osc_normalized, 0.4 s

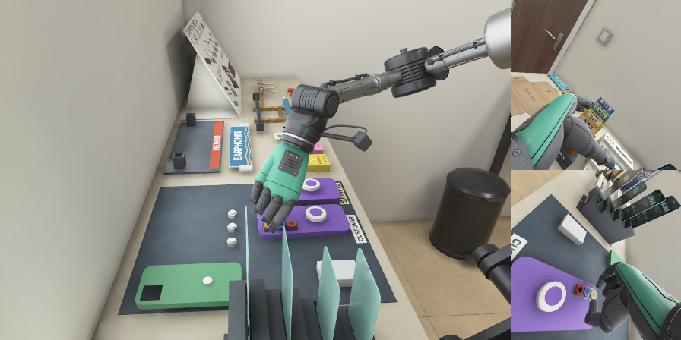R 543 -136 24, 30 -15 -94, 30 95 -5, 13, tips 17 27 106, 17 67 108, 7 43 74, -10 40 66, -22 39 59. L 397 436 240, 76 -60 -24, -63 -78 -3, 96, tips 15 12 123, 21 -106 124, 4 -106 125, -13 -107 122, -28 -104 102. Base. Camera 592 375 431, -3 -86 -51, -100 5 -1

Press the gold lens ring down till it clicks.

[0.032, -0.081, -0.033, 0.000, 0.000, 0.000, 0.73, 0.000, 0.000, 0.000, 0.000, 0.000, 0.000, 0.000, 0.000, 0.000, 0.000, 0.000, 0.000, 0.000, 0.000, 0.000, 0.000, 0.000, 0.000, 0.000, 0.000, 0.000, -1.00, 0.000, 0.000, 0.000, 0.000, 0.000, 0.000, 0.000, 0.000, 0.000, 0.000, 0.000, 0.000, 0.000, 0.000, 0.000, 0.000, 0.000, 0.000]
